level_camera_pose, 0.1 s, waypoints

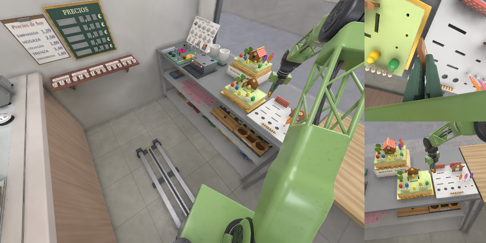R 637 631 765, 0 100 -1, 96 0 -29, 6. Camera 760, 0 79 62, 100 0 0
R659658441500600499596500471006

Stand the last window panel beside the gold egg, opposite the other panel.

R657658444500600500592500462004
